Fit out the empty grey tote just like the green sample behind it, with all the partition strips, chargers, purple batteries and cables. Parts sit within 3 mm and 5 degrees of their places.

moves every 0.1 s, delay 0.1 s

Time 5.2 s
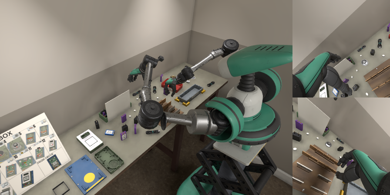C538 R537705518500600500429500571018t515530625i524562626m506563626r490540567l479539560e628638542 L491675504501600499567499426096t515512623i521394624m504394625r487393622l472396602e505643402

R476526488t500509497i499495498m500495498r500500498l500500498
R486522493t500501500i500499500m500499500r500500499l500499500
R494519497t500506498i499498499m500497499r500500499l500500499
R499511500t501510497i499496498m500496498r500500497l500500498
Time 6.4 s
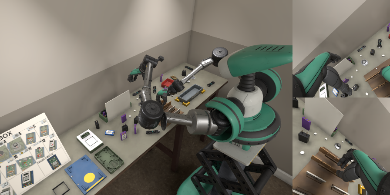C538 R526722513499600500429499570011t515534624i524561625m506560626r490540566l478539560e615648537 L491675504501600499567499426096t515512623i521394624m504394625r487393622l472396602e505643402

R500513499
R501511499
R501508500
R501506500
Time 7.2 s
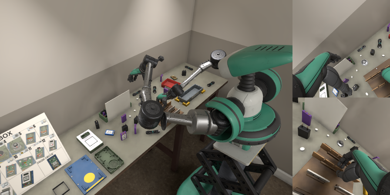C538 R526729513499600500429499570012t515533624i524561625m506560626r490540566l478539560e614652536 L491675504501600499567499426096t515512623i521394624m504394625r487393622l472396602e505643402

hold
hold
R501499499
R502498499
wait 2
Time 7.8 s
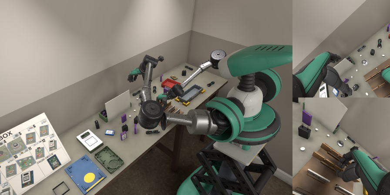C538 R526729513499600500429499570012t515533624i524561625m506560626r490540566l478539560e614651536 L491675504501600499567499426096t515512623i521394624m504394625r487393622l472396602e505643402

hold
Rt500505500i500496500m500494499
hold
Rt500505500i500496500m500495500
Rt500505500i500496500m500496500
Rt500504500i500496500m500496500
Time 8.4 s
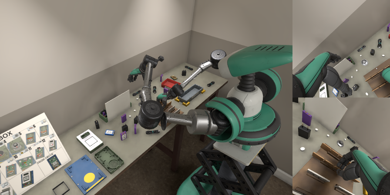C538 R526729513499600500429499570003t515538624i524557625m506555625r490540566l478539560e614651536 L491675504501600499567499426096t515512623i521394624m504394625r487393622l472396602e505643402

Rt500501500i500496500m501500500
Rt500502499i500497500m500499499
Rt500508497i499499499m500496498l501500499
Rt501513496i498497498m499493497r500500497l501500497
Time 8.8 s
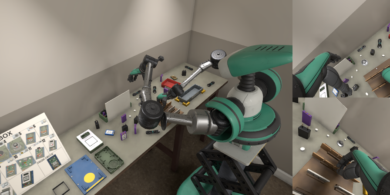C538 R526729513499600500429499570001t515538625i524554626m507554626r490540566l478539560e614651536 L491675504501600499567499426096t515512623i521394624m504394625r487393622l472396602e505643402

Rt501516494i498495497m499492496
R500497499i499494498r500500497
R500493499r500500497l501500497
R501488500t502513495
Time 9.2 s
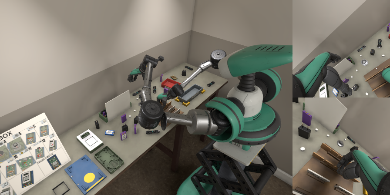C538 R526728513499600500429499570000t515541624i523554625m506554625r490540563l479539557e614651536 L491675504501600499567499426096t515512623i521394624m504394625r487393622l472396602e505643402

R501484500t501511496r500500497
R501484499r500500497l500500498
R501485499m500495498l500500498
R501488499r500501497l500501498
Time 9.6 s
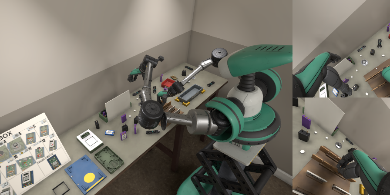C538 R526723513499600500429499570000t515545623i524553625m506551624r490540560l479539554e615648537 L491675504501600499567499426096t515512623i521394624m504394625r487393622l472396602e505643402

R500490500t501510496
R500493500l500501499
Rt501508497i499496498m500496498r499501498l500501499
Rt500500501i499500500m500499500l500501499
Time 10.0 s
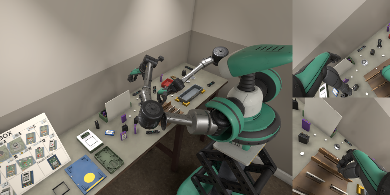C538 R526719513499600500429499570000t515545623i524553625m506551625r490541557l479540552e616646537 L491675504501600499567499426096t515512623i521394624m504394625r487393622l472396602e505643402

R501499499t500500501r499502500l500501500
Rt500500499r500501502l500500502
R500502500t500501499i500499500m500499499r500500502
R500508501501500500500t500497500i500502500m500503500l501498503
R500509500t500492501i501505500m500507500r500498507l500499502
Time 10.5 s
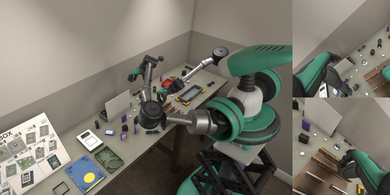C538 R526719513499600500429499570000t515543623i523554625m506552625r490542558l478541553e616646537 L491675504501600499567499426096t515512623i521394624m504394625r487393622l472396602e505643402

R500505499t500490501i500506500m500508500l501498506
hold
hold
Rr500500501
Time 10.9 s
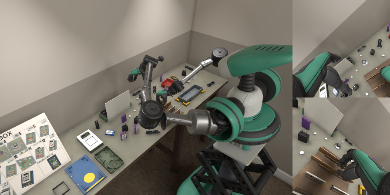C538 R526721513499600501429499570010t515534624i523559625m506559625r490540565l479539558e615648537 L491675504501600499567499426096t515512623i521394624m504394625r487393622l472396602e505643402

R500501500r500500501
R500505500
R501509499
R501512499
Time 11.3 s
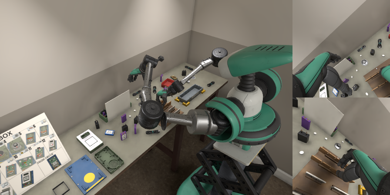C538 R526723513499600501429499570012t515533624i523560625m506560625r490540566l479539559e615649536 L491675504501600499567499426096t515512623i521394624m504394625r487393622l472396602e505643402

R500513500
R500511500
R501509500499500500500
R501507499
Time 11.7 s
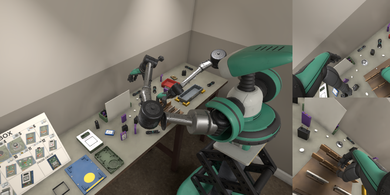C538 R526728513499600501429499570012t515533624i523560625m506560625r490540566l479539559e614651536 L491675504501600499567499426096t515512623i521394624m504394625r487393622l472396602e505643402

R501505499
hold
hold
hold
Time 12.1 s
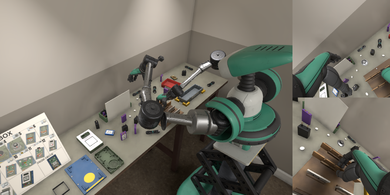C538 R526730513499600500429500570012t515533624i523560625m506560625r490540566l479539559e614652536 L491675504501600499567499426096t515512623i521394624m504394625r487393622l472396602e505643402

Rt500505500i500495500m500496500
hold
Rt500505500i500495500m500495500
Rt499505500i500495500m500495500
Rt499505500i500495500m500495500
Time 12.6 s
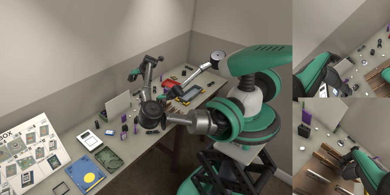C538 R526730513499600500429500570003t516538625i523555626m506556625r490540566l479539559e614652536 L491675504501600499567499426096t515512623i521394624m504394625r487393622l472396602e505643402

Rt500501500i500498500m500498500
Rt501506497i499498498m500499498
Rt501512495i499496497m500497497r500500497l500501498
Rt502516494i498494497m499495497l501500497
